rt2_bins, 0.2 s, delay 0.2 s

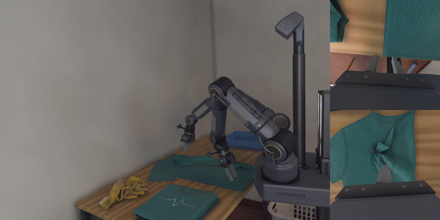R 640 -278 861, 27 -6 -96, -23 -97 0, 0. L 284 28 831, -33 8 -94, -24 -97 0, 40. Base. Camera 88 1336 1404, 38 -91 -15, -92 -38 -8

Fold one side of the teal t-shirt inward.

0 128 128 127 128 128 127 254 128 128 128 128 128 128 162 128 128 128
